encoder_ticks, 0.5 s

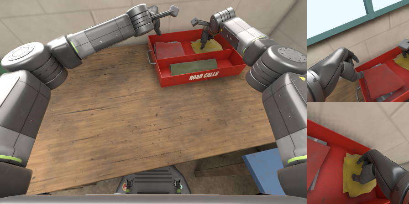R joints 90 19 -85 30 -115 47 -151, 783 -276 846, 9 -1 -100, 98 -17 9, 24, tips 15 20 124, 15 74 125, 7 43 74, -10 40 66, -21 39 60. L joints 90 15 -81 76 27 -55 84, 712 -25 974, 44 -31 -84, -90 -9 -43, 21, tips 15 -21 125, 16 -72 125, 6 -43 74, -10 -40 66, -22 -39 60. Torso joints 220. Base. Head 0 52. Camera 124 -1 1291, 52 0 -85, 0 -100 0
3067,2260,1079,2386,745,2579,329,24,15,20,124,15,74,125,7,43,74,-10,40,66,-21,39,60,3073,2223,1131,2913,2359,1419,2998,21,15,-21,125,16,-72,125,6,-43,74,-10,-40,66,-22,-39,60,220,0,0,2048,2049,2640

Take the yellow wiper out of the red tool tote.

3058,2242,1085,2349,755,2568,303,24,15,20,124,15,73,125,6,43,74,-10,40,66,-22,39,59,3073,2223,1131,2913,2359,1419,2998,21,15,-21,125,15,-72,125,6,-43,74,-10,-40,66,-22,-40,59,220,0,0,2048,2048,2640
